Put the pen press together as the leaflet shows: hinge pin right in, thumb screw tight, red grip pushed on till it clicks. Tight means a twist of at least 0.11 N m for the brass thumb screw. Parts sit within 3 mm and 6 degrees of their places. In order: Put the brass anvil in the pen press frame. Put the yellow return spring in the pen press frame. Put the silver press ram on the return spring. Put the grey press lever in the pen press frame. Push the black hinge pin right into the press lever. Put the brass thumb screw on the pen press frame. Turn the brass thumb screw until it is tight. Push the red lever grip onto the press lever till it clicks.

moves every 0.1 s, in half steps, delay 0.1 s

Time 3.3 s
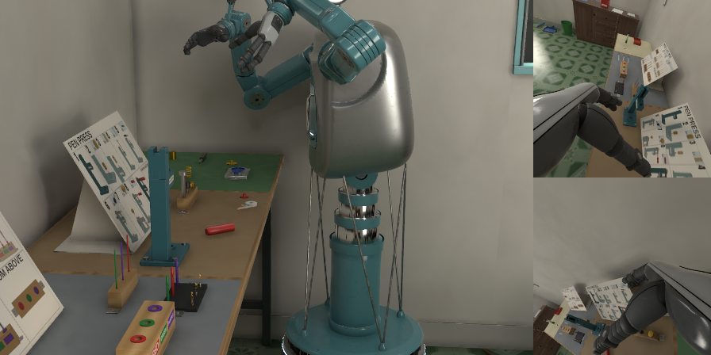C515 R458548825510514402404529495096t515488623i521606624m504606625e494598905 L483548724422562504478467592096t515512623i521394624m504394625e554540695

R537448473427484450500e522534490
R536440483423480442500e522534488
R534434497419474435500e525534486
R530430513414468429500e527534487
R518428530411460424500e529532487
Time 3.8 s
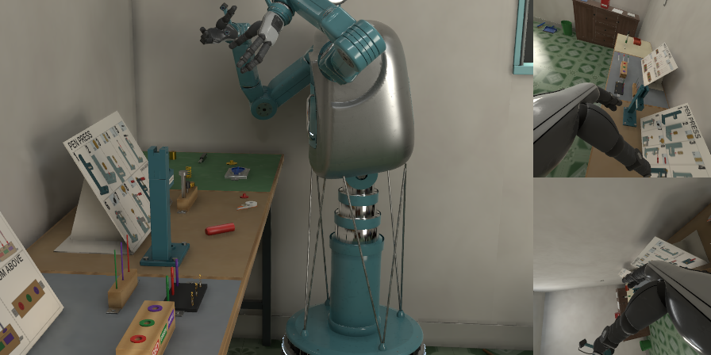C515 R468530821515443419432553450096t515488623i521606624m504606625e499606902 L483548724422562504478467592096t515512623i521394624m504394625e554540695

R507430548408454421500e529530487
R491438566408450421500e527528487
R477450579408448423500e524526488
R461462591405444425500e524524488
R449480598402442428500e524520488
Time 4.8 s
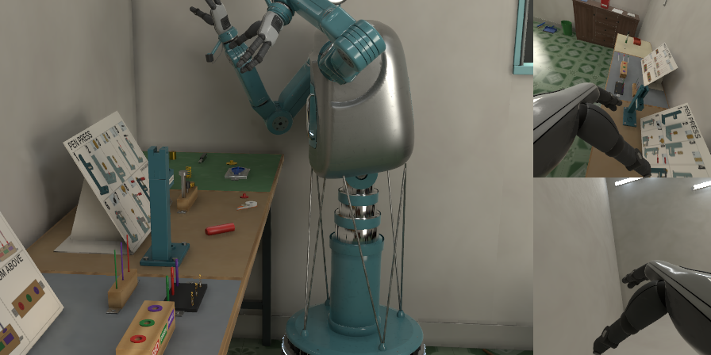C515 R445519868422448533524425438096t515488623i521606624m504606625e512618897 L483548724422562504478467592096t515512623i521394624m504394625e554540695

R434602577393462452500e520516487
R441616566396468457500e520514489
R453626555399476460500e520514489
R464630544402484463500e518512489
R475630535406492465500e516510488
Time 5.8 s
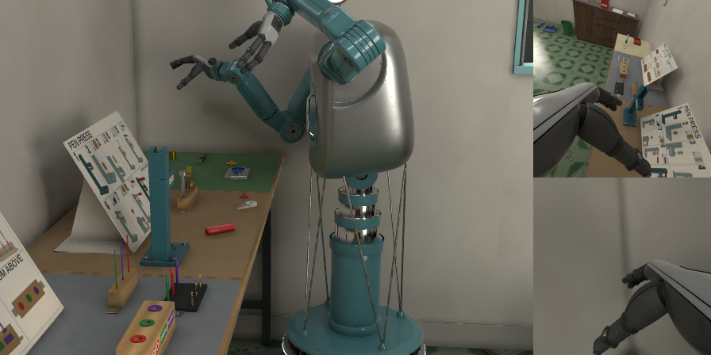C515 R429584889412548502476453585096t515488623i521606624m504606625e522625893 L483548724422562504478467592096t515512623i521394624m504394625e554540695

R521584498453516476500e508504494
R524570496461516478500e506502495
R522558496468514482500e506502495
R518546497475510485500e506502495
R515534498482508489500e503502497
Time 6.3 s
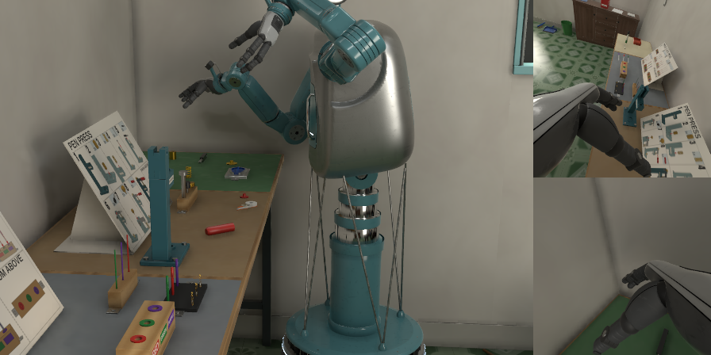C515 R434603888421561491483492598096t515488623i521606624m504606625e525626891 L483548724422562504478467592096t515512623i521394624m504394625e554540695

R511520499490506493500e501502498
R504510499
R500502500499500498500
R500500500
hold
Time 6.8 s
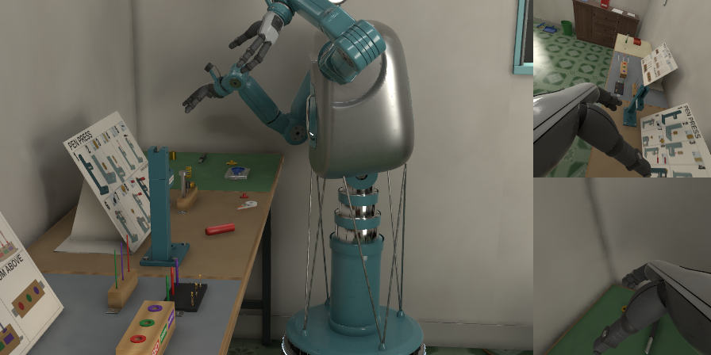C515 R436607888424564490486500599096t515488623i521606624m504606625e525626891 L483548724422562504478467592096t515512623i521394624m504394625e554540695

hold
Rm500499500
Ri498500500m500485500
Ri496500500m500453485
Ri495500500m501445465
Rm502457453
Ri498500500m502482464
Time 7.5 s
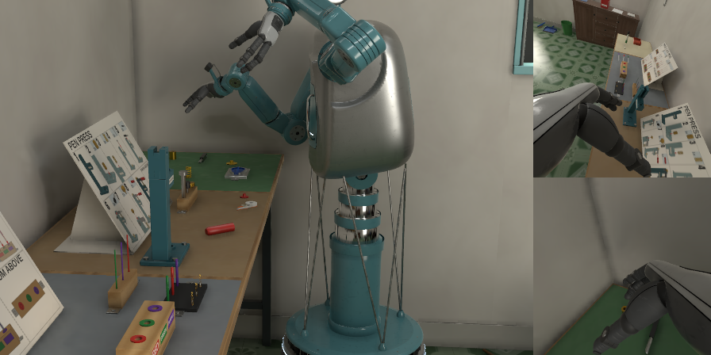C515 R436607888424564490486500599087t515488623i518606624m504573619e525626891 L483548724422562504478467592096t515512623i521394624m504394625e554540695

hold
Rm501499494
Rm500499498
R499508504500504500500t500505501i500495501
R499522512500510500500t500511501i500489501
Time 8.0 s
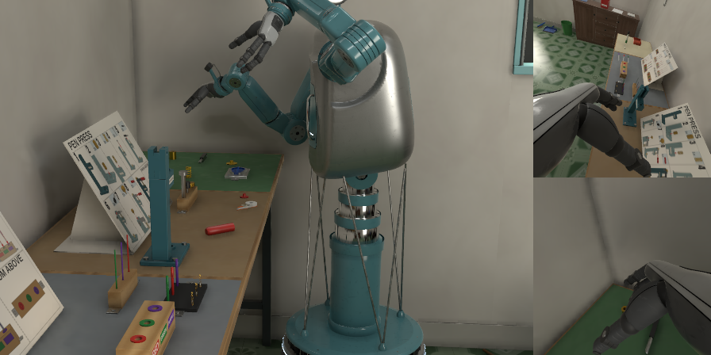C515 R436607888424564490486500599072t515488623i516606624m506544575e525626891 L483548724422562504478467592096t515512623i521394624m504394625e554540695

R497544526500518500500t500512501i500489501
R495564538500528500500t500513500i500488500
R495582546500534500500t499512500i499487500e515504515
R493592552499540502500t499513500i499487500e505500524
R492592556499540502500t500513500i500487500e499498512
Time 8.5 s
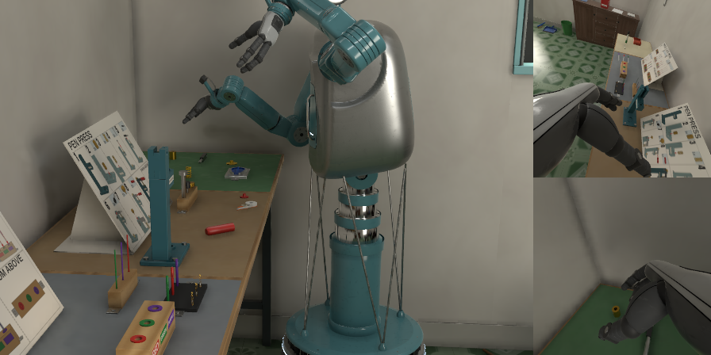C515 R435618894424565501502500600049t515503624i516590625m506543574e529628891 L483548724422562504478467592096t515512623i521394624m504394625e554540695

R492584550500536500500t500504500i500496500e493498494
R495566540500528500500t501513499i501487499m500500498
R496548528500522500500t500501500i500497500m500501500
R497528516500512500500t500503500m500500501
R498512506m500500501
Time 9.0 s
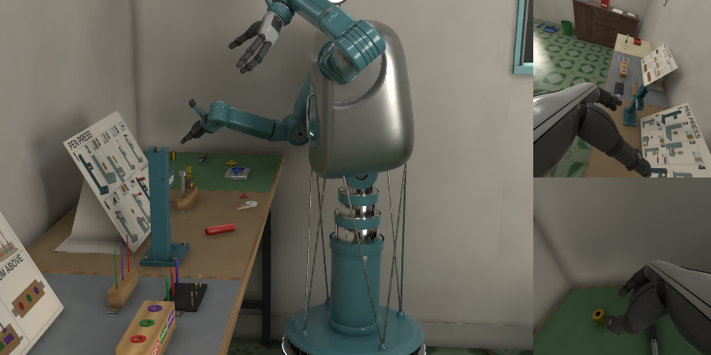C515 R434640908427564526534500594023t515520624i516572625m506544573e527627891 L483548724422562504478467592096t515512623i521394624m504394625e554540695

hold
hold
hold
R487508502
R473516507501502498500
R460526509
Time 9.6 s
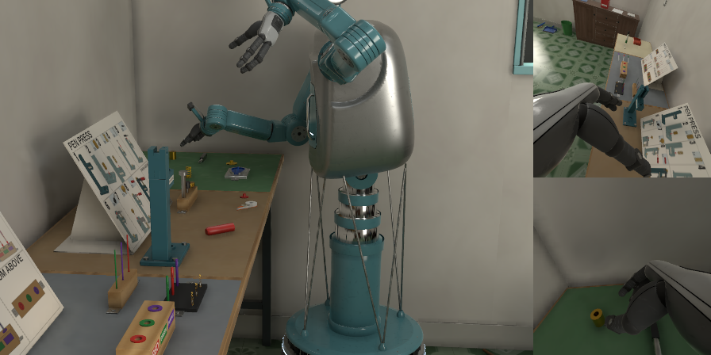C515 R433642909428564527535500594026t515519624i515574625m506544574e526627891 L483548724422562504478467592096t515512623i521394624m504394625e554540695

R454532509
R460536509
R471534508
R482530505
R488524505
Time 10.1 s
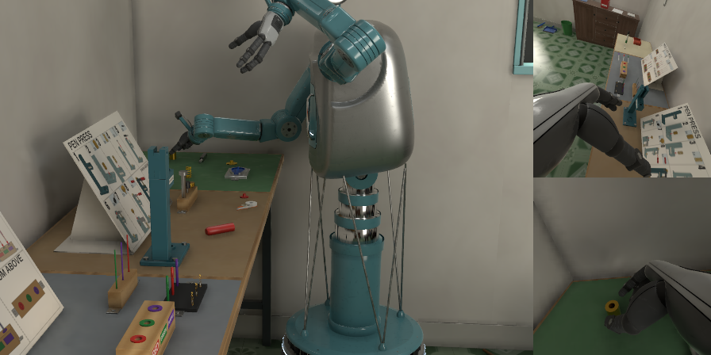C515 R423650912429564528536500593026t515519624i515574625m506544574e518623890 L483548724422562504478467592096t515512623i521394624m504394625e554540695

R495514503498500499500
hold
hold
R498500499t500503500i500498500
R498500499501500502500t500505500i500496500
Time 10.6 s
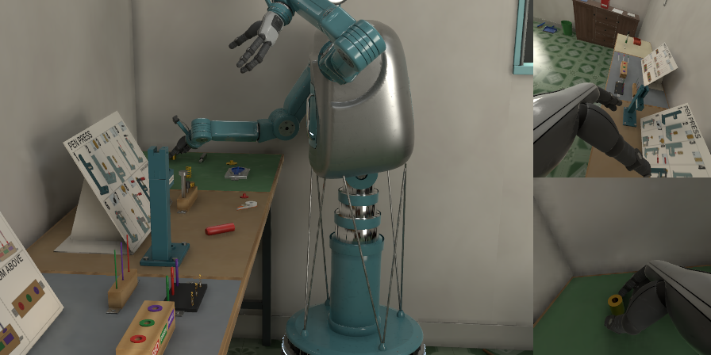C515 R421653912429565527536500593026t515519624i515574625m506544574e517622889 L483548724422562504478467592096t515512623i521394624m504394625e554540695

R498500499t500505500i500496500
R498500499500500500500t500505500i500496500
Rt500504500i500496500
Rt500504500i500496500
Rt500504500i500496500
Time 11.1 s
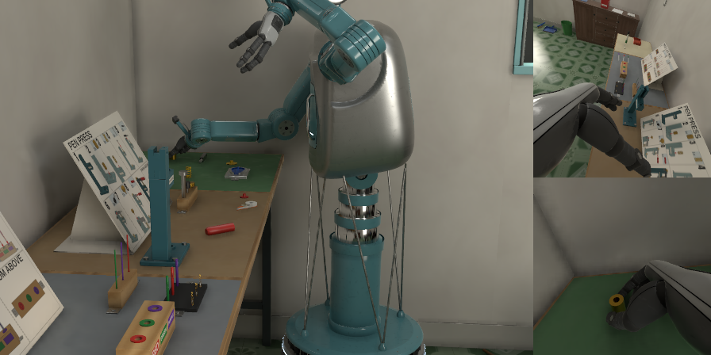C515 R421653912428564528536500593017t515525624i516569625m506543574e516622889 L483548724422562504478467592096t515512623i521394624m504394625e554540695

Rt500504500i500496500
Rt500504500i500495500
Rt500504500i500495500
Rt500503499i500497499
Rt501510497i501490497m500500498
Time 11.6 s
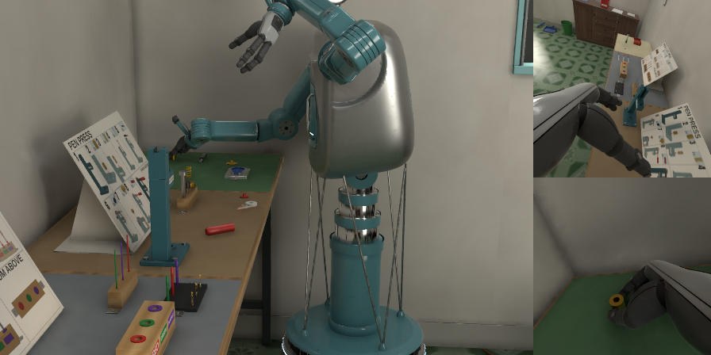C515 R421653912429564528536500593010t515529625i516565626m506543574e516622889 L483548724422562504478467592096t515512623i521394624m504394625e554540695

Rt501517494i502483494m500500497
Rm500496499
hold
hold
Rt500509497i501492497m499498502
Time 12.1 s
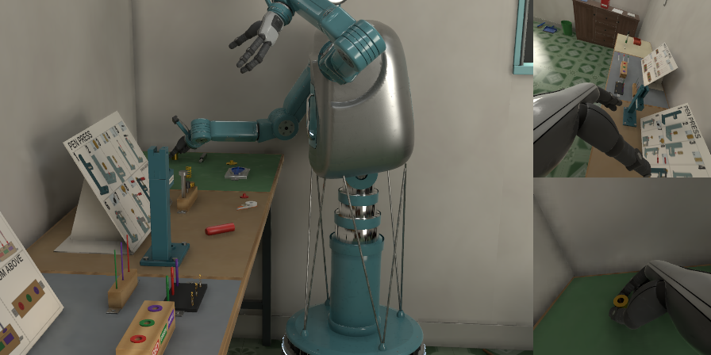C515 R421653912429564528536500593000t516537622i516557623m506540572e516622889 L483548724422562504478467592096t515512623i521394624m504394625e554540695

Ri501495498
Rm498500505
hold
hold
hold
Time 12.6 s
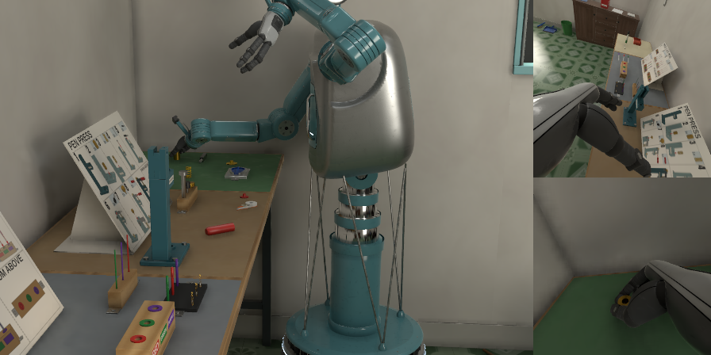C515 R421653912429564528536500593000t516538622i517555623m505538572e516622889 L483548724422562504478467592096t515512623i521394624m504394625e554540695

hold
Rt500504499i500498499m501500502
Rt500499500i500499500m500500501
Ri500501500
Rt500498500i500502500m499500500
Rt500498500
Rt500497500i501503500
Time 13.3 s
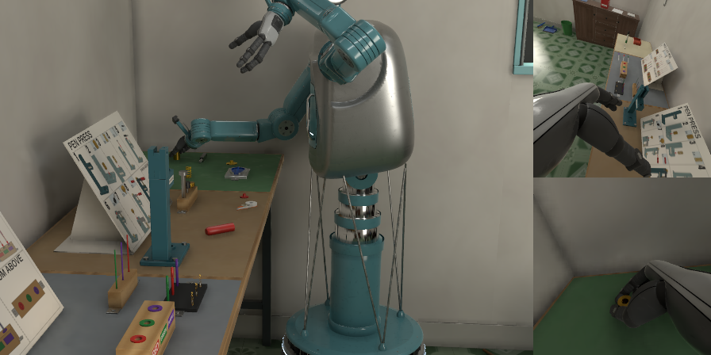C515 R421653912429564528536500593000t516536622i517557623m504539572e516622889 L483548724422562504478467592096t515512623i521394624m504394625e554540695

Rt499489501i499513502m500502501
Rt499486501i499516502m501503501
Rt499487502i498513502m502504502
Rm502504502
Rt500496501
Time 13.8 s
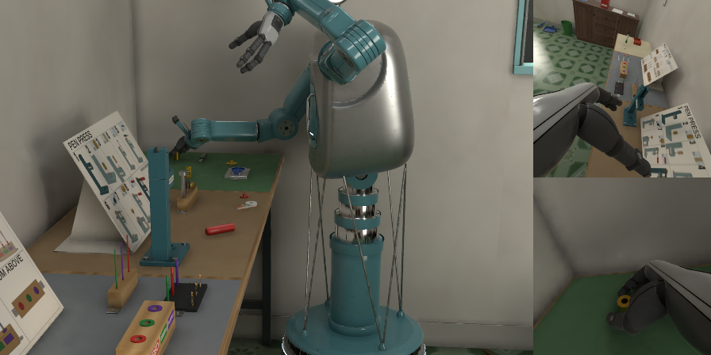C515 R421653912429564528536500593021t515522624i516573625m506542573e517622889 L483548724422562504478467592096t515512623i521394624m504394625e554540695

Ri499501500m501503502
hold
hold
R504500499
R513500498501500498500
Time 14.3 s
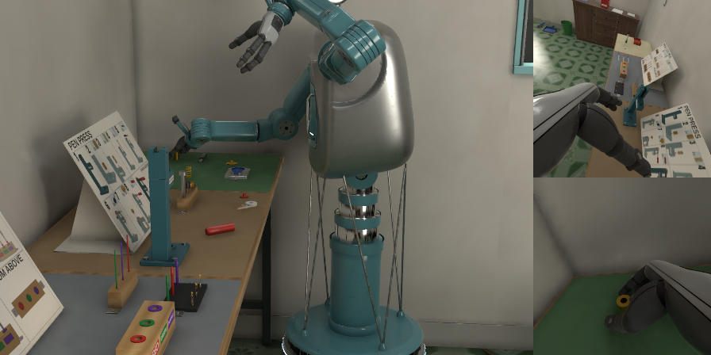C515 R421653912429564528536500593026t515519625i515574625m507545575e516622889 L483548724422562504478467592096t515512623i521394624m504394625e554540695

R520502495m499499499
R521502493m499498499
R516502496498500499500
hold
R502500501
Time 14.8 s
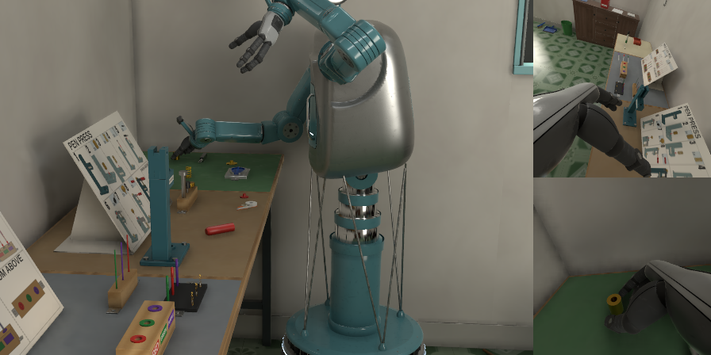C515 R425653911429565527536500593025t515519625i515574625m506544574e520624889 L483548724422562504478467592096t515512623i521394624m504394625e554540695

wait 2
R498500499t500503500i500497500
R496500501t500506500i500495500
hold
Rt500505500i500495500
Rt500505500i500495500
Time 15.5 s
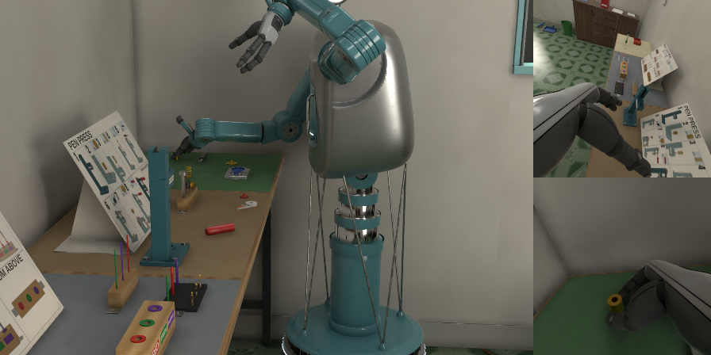C515 R424653911429565527536500593019t515524625i515571625m506543574e520624889 L483548724422562504478467592096t515512623i521394624m504394625e554540695

Rt500505500i500495500
Rt500505500i500495500
Rt500505500i500495500
Rt500500499i500495500
Rt500504499i500496499
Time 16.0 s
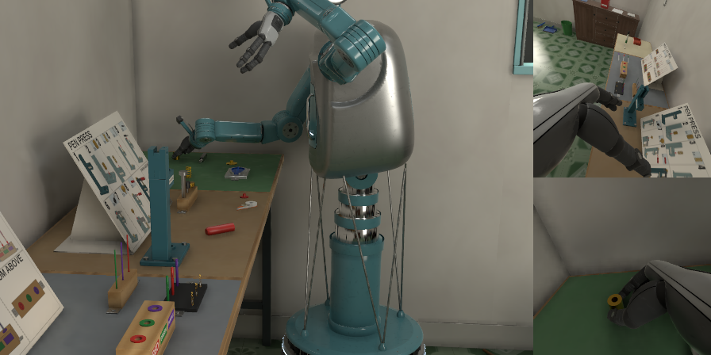C515 R425653911429565527536501593010t515529625i515565626m506543574e520624889 L483548724422562504478467592096t515512623i521394624m504394625e554540695

Rt501510497i502490497m500500497
Rt502518495i503485495
Ri502485494m500500497
Rm500497500
hold
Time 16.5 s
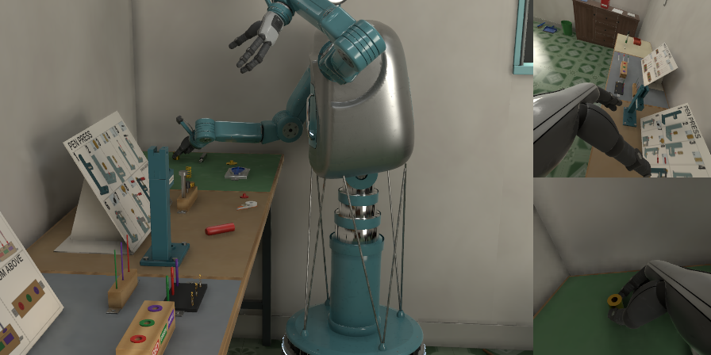C515 R425653911429565527536500593008t515531624i516562625m506544571e520624889 L483548724422562504478467592096t515512623i521394624m504394625e554540695

hold
Rm500498501
hold
Rm499498502
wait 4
R500482500
R500464500e497498510
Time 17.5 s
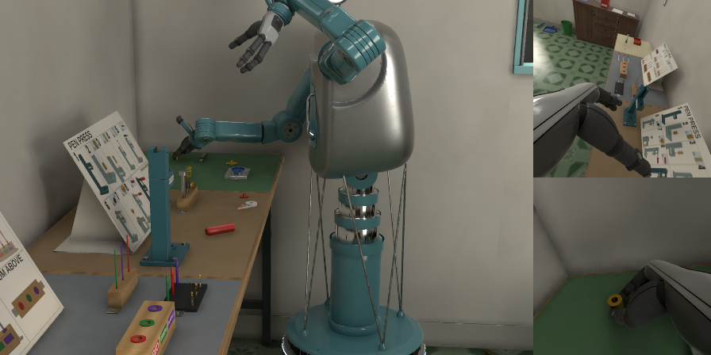C515 R425653911429565527536500593005t515530624i515562625m505539574e520624889 L483548724422562504478467592096t515512623i521394624m504394625e554540695

R501448498500498500500
R500438494500496500500
R501436482500490500500e496498520
R503436468502482501500e500498527
R505432454502472501500e506502523
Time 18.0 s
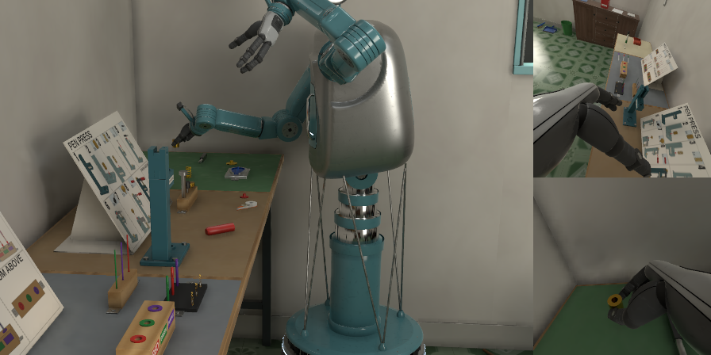C515 R425640909428565525533501594005t515530624i515562625m505539574e519623892 L483548724422562504478467592096t515512623i521394624m504394625e554540695

R505424445500466500500e505502512
R503426445500466500500e500500506
R504434451500470500500e496496505
R502450465500478500500
R500466477500486500500
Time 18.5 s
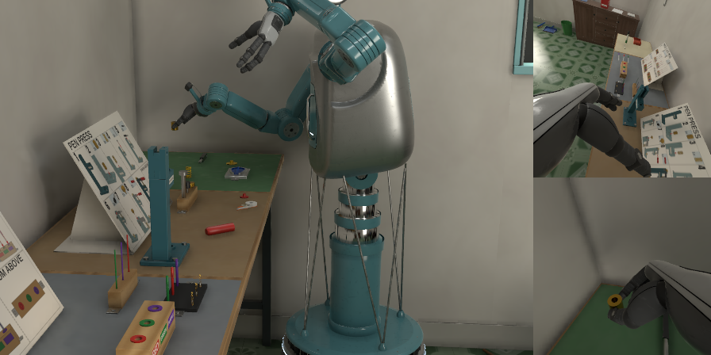C515 R426622896424565505507500600005t515530624i515562625m505539574e520623895 L483548724422562504478467592096t515512623i521394624m504394625e554540695

R501482488
hold
R500498500499498502500
R500500500
R500500500500500500500
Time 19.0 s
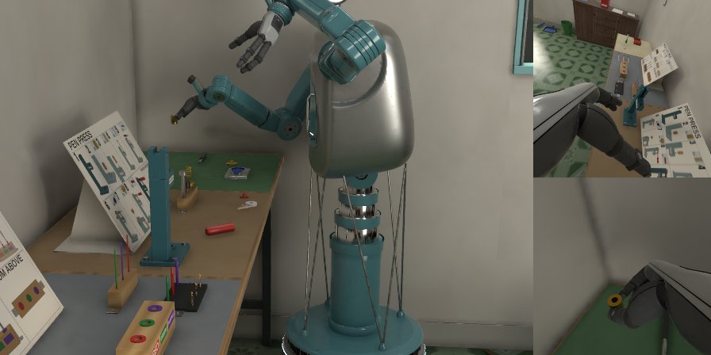C515 R426617892424565500500500600005t515530624i515562625m505539574e519623895 L483548724422562504478467592096t515512623i521394624m504394625e554540695

R500500500 B500502501
B498508504
B496516509
B494524514
B492532518
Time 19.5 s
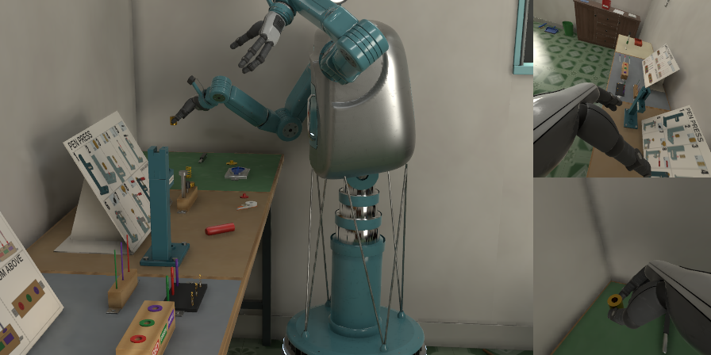C515 R426618888424565499498500600005t515530624i515562625m505539574e519623891 L485548720422562503477467592096t515512623i521394624m504394625e556540691

B491540521
B489547525
B487552529
B485557532
B484561534
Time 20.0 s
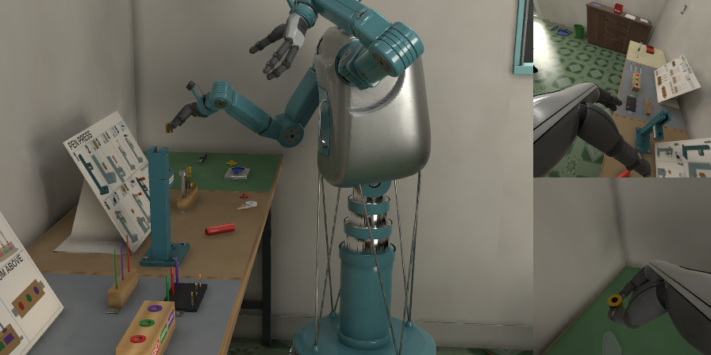C515 R426618857424565493491500600005t515530624i515562625m505539574e519623864 L498548694422562497470467590096t515512623i521394624m504394625e573540668

B484564536
B483566537
B482568537
B482568537
B483567537
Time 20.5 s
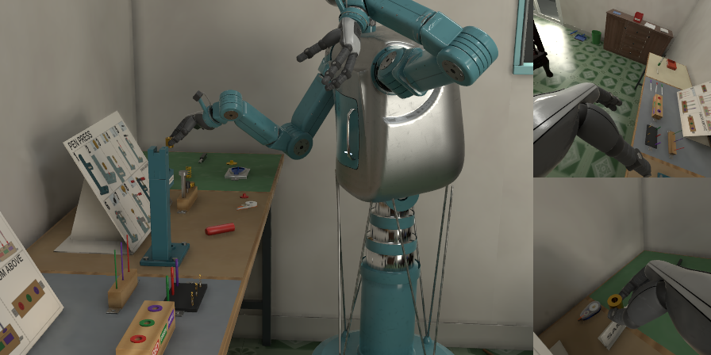C515 R433618796426565482476500597005t515530624i515562625m505539574e524623821 L528548646423562485457467584096t515512623i521394624m504394625e604540634

B484565537
B484562535
B485558532
B486553529
B488547526
